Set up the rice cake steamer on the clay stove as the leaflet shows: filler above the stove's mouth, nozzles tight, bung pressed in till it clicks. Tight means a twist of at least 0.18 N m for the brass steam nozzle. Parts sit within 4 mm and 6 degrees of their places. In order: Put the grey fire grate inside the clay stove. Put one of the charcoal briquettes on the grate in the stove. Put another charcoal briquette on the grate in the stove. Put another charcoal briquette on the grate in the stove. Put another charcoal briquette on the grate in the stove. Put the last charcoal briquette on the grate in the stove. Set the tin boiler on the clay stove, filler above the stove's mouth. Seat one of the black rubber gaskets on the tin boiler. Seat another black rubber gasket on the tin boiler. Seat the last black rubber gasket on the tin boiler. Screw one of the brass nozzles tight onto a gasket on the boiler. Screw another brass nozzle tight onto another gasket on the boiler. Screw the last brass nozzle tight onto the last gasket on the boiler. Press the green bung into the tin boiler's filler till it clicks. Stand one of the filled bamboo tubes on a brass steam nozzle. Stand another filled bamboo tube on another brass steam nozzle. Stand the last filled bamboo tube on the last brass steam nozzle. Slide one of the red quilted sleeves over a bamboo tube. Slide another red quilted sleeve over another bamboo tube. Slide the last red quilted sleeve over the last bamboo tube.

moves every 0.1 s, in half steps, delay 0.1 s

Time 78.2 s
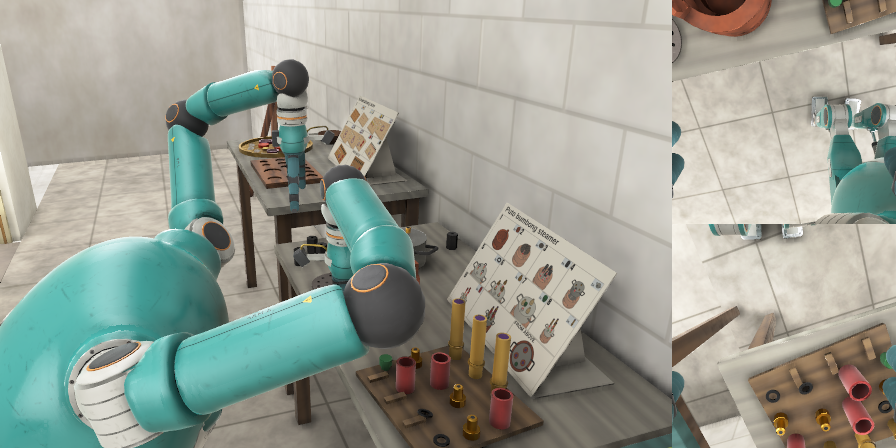C522 R501631464500600500495500600126t500425646i512574647m488574647e512583390 L476599535500600500504500400126t500575645i512426647m488426647e414567569

hold
B500501500
B502504502
B503508504
B505512506
B506515507
B508519509
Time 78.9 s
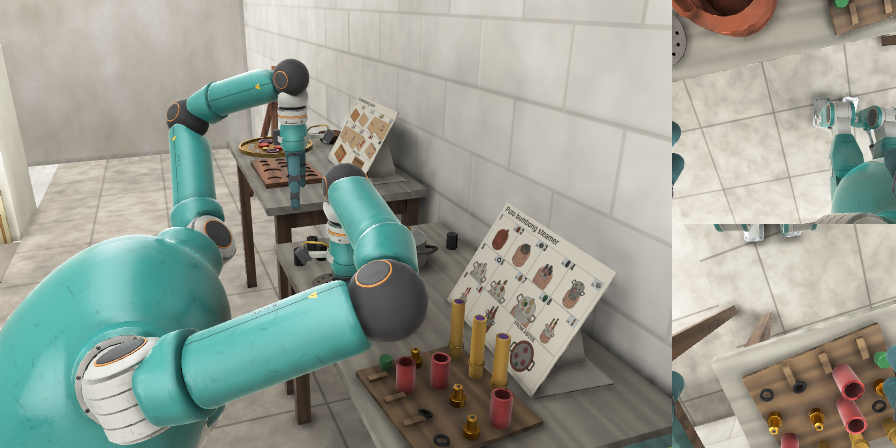C522 R502631468500600500494500600126t500425646i512574647m488574647e513583395 L476599539500600500505500400126t500575645i512426647m488426647e414567572

B509522510
B510525512
B511528513
B512531515
B513533516
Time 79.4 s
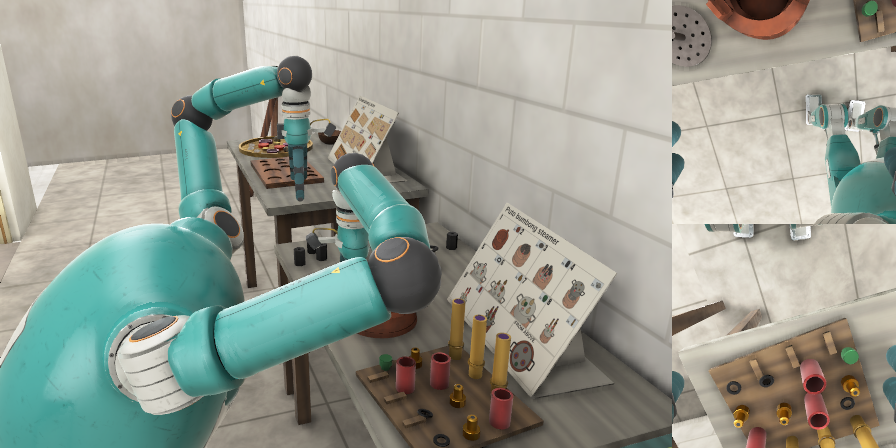C522 R505631484500600500490500600126t500425646i512574647m488574647e520583411 L476599554500600500509500400126t500575645i512426647m488426647e413567585

B514535516
B514537517
B515538518
B515539519
B515539519
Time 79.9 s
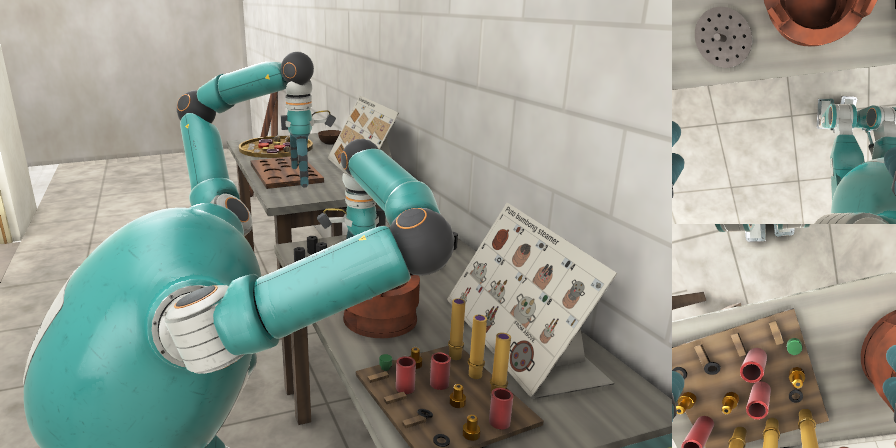C522 R509631510500600500484500599126t500425646i512574647m488574647e528583438 L476599578500600500515500401126t500575645i512426647m488426647e411567605

B515539518
B516539518
B515538518
B514537518
B514536517
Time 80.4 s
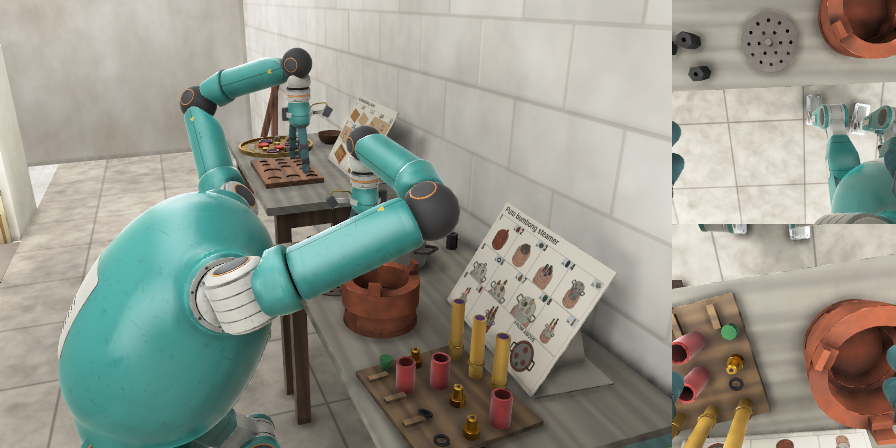C522 R512631539500600500477500597126t500425646i512574647m488574647e536583468 L474599604500600500522500402126t500575645i512426647m488426647e407567626

B514534516
B513531515
B511529513
B510526512
B509523511
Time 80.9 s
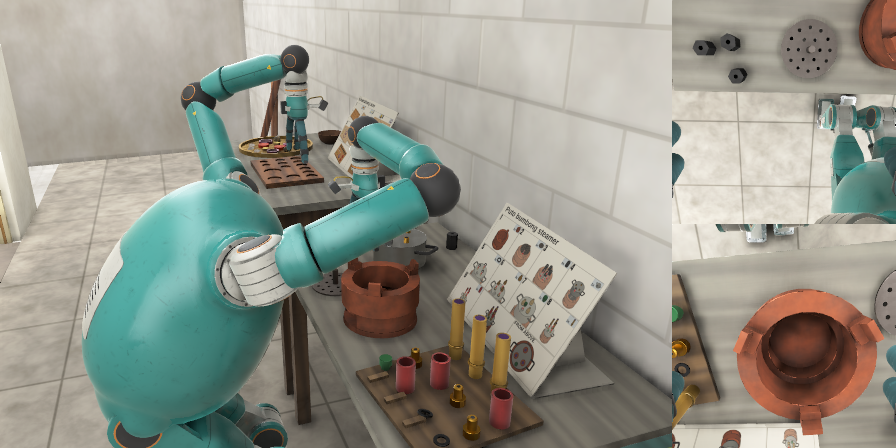C522 R512631563500600500472500596126t500425646i512574647m488574647e540583493 L471599626500600500528500404126t500575645i512426647m488426647e403567644

B508520510
B507516508
B505513506
B503509504
B502505502
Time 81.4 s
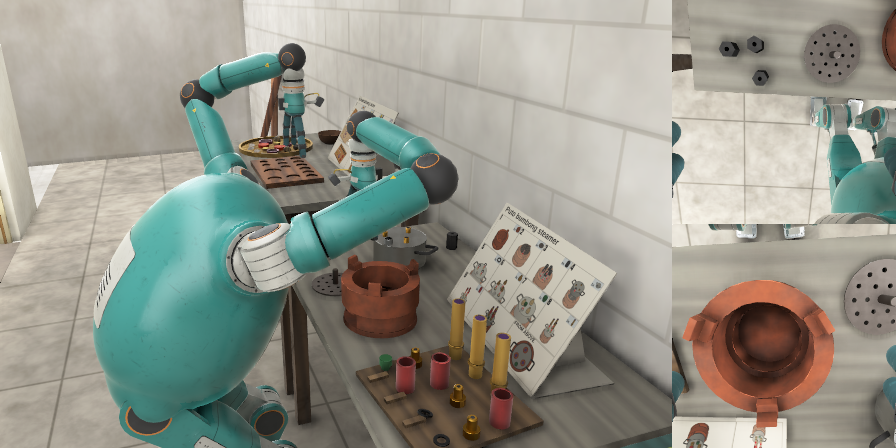C522 R512631576500600500468500595126t500425646i512574647m488574647e542583508 L468599638500600500531500405126t500575645i512426647m488426647e400567654

hold
hold
hold
hold
hold
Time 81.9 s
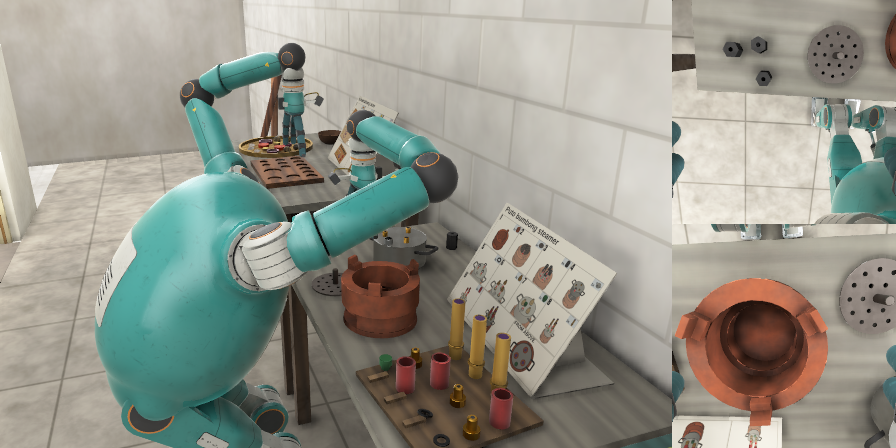C522 R512631578500600500468500595126t500425646i512574647m488574647e542583510 L468599639500600500531500405126t500575645i512426647m488426647e399567655

hold
hold
hold
L505500504499502497500
L512502514495506496500
L522506525494510493500
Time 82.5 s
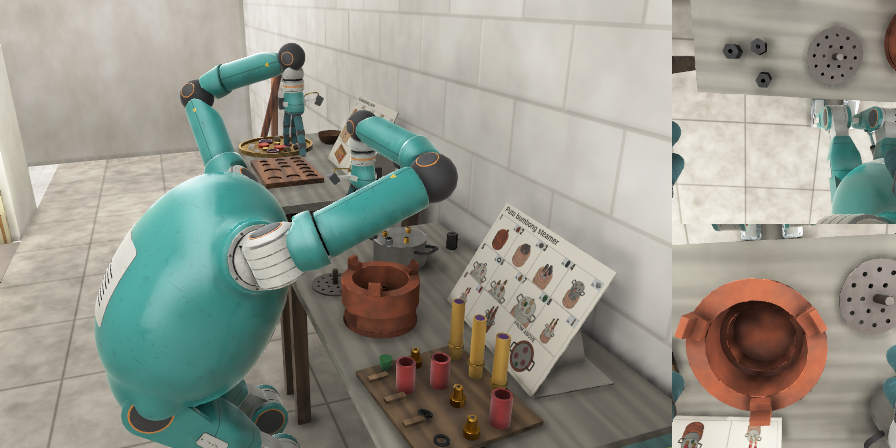C522 R512631578500600500468500595126t500425646i512574647m488574647e542583510 L469599640501600499530499405126t500575645i512426647m488426647e399567655

L532508533492514488500
L544512540491516485500
L554518547489520485500e533546549
L566526550490524483500e545554554
L577532550491528481500e556558552
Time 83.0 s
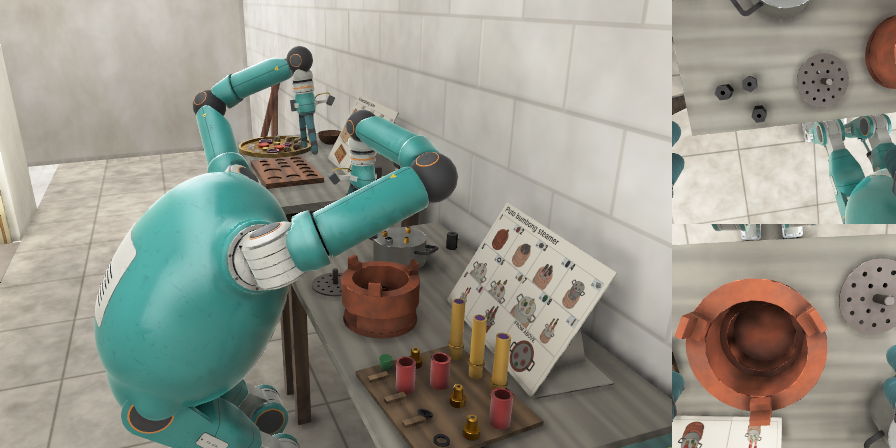C522 R512631578500600500468500595126t500425646i512574647m488574647e542583510 L480603650512599489514487402126t500575645i512426647m488426647e405576665

L588540548493530482500e566560550
L596546541496532483500e577558544
L604552531500534485500
L609556520501534487500e593552527
L610558508505534489500e595546517
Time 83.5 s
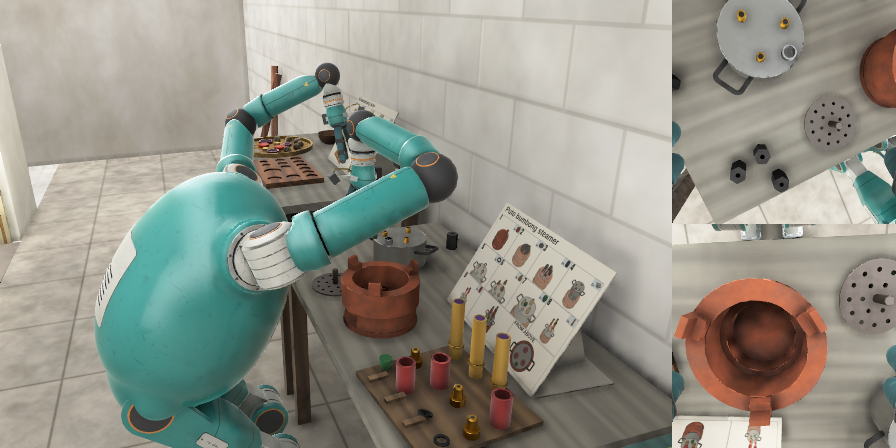C522 R512631578500600500468500595126t500425646i512574647m488574647e542583510 L506614660522595479483482403126t500575645i512426647m488426647e424592678

L606556495508536491500e593540507
L601554487510534491500e590534499
L593548481512532492500e584526492
L581540478513528495500e575516486
L569534475513526495500e563514485
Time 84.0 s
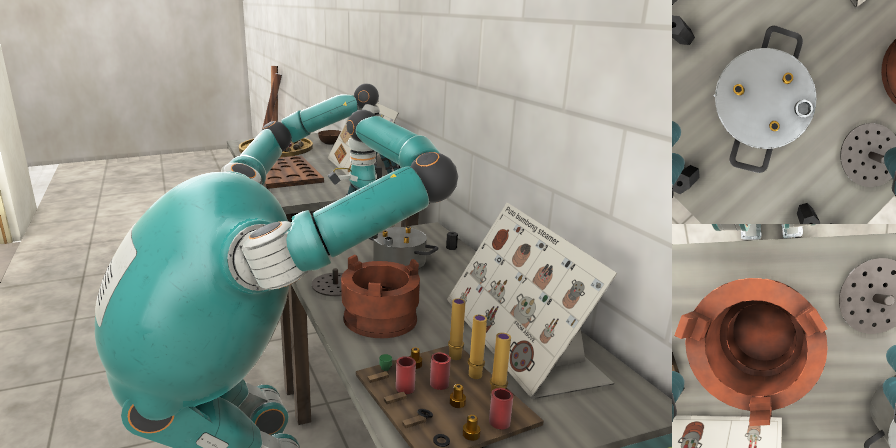C522 R512631578500600500468500595126t500425646i512574647m488574647e542583510 L533628658522595479452492413126t500575645i512426647m488426647e450602679

L555526478511522494500e549508486
L540520482508516497500e538504488
L524512489505508498500
L511504494503504499500
hold
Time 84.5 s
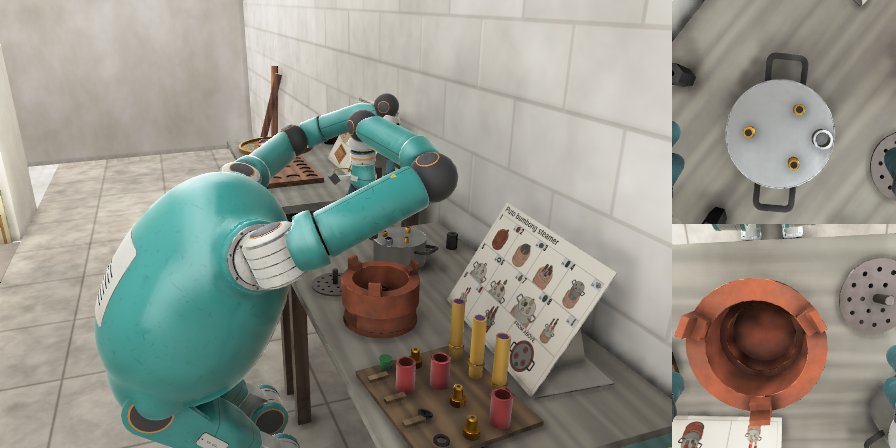C522 R512631578500600500468500595126t500425646i512574647m488574647e542583510 L544634653522596483439499421126t500575645i512426647m488426647e462604676

hold
R499498502t500501500i500499500m500499500
R495488513t500509500i500491500m500491500
R486482527t500512500i500488500m500488500
R478498547t500511500i500489500m500489500
R472522562t500508499i500490499m500490499
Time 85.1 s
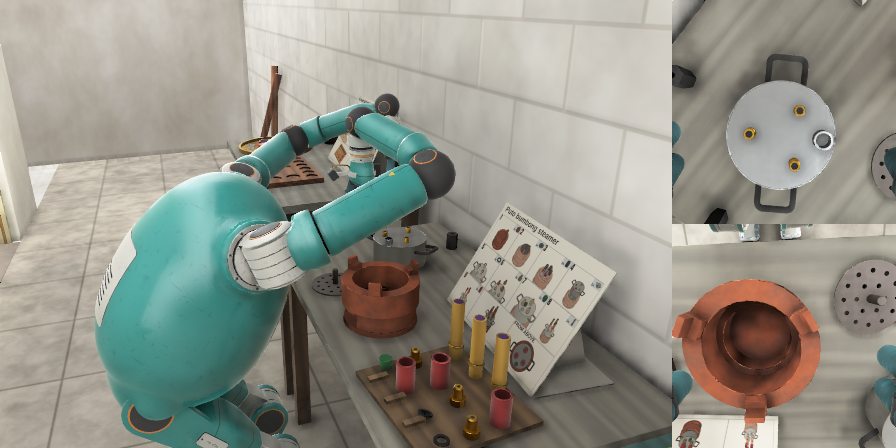C522 R511629581500600500468500595116t500433646i512565647m488565647e541582513 L544634653522596483439500421126t500575645i512426647m488426647e463604675

R465540572t500506500i500489500m500489500
R463546578t500506500i500489500m500489500
R462552579t500506500i500488500m500488500e466524575
R463558576t500507500i500489500m500489500e463526571
R467566567502500501500t500508500i500489500m500489500e468532560
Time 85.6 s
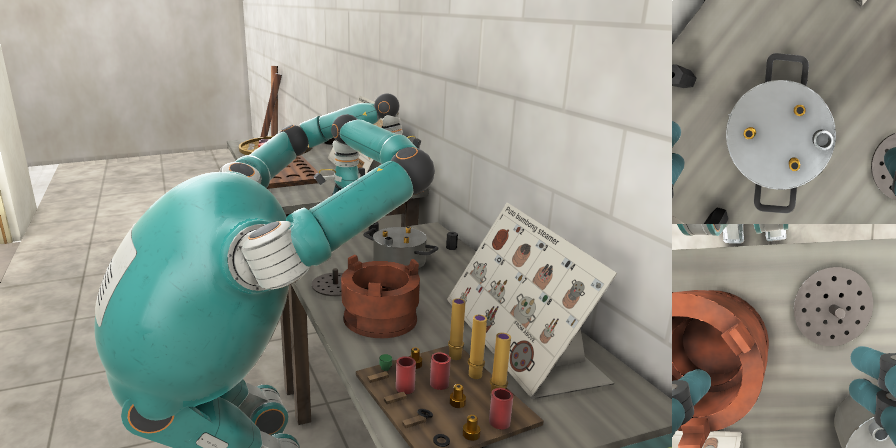C522 R501639600500600499468501595088t500444646i512549647m488549647e534587532 L544634653522596483439500421126t500575645i512426647m488426647e463604676

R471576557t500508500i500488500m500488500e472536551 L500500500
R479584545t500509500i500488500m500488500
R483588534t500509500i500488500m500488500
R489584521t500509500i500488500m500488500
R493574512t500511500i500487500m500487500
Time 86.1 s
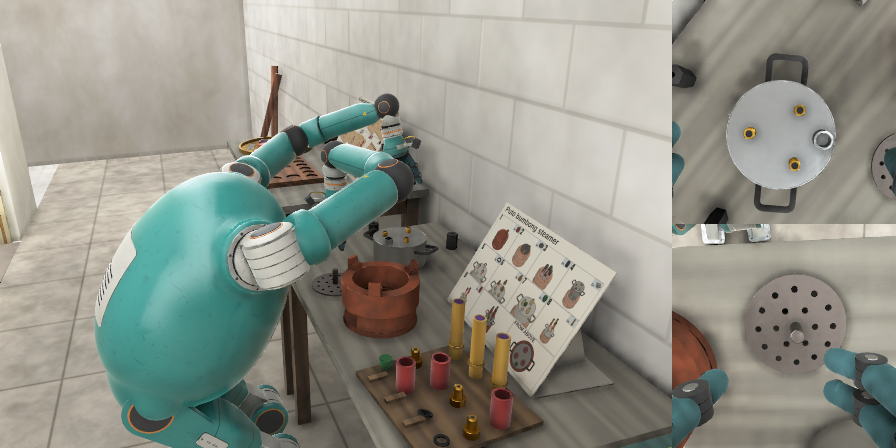C522 R495660614500600500468500595059t500456646i512532647m488532647e526598546 L544634653522596483439500421126t500575645i512426647m488426647e463604676

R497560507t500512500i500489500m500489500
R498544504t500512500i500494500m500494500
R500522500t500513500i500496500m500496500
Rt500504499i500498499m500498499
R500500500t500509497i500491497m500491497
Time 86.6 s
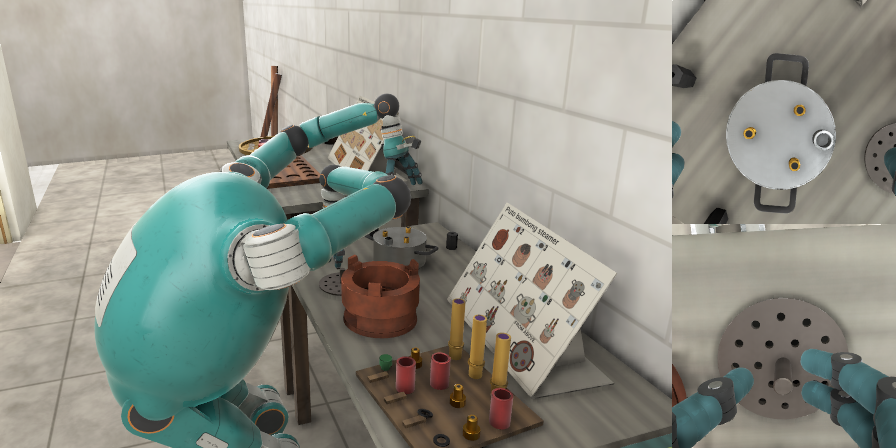C522 R494674616500600500468500595029t500473646i512519647m488519647e526606548 L544634653522596483439500421126t500575645i512426647m488426647e463604676

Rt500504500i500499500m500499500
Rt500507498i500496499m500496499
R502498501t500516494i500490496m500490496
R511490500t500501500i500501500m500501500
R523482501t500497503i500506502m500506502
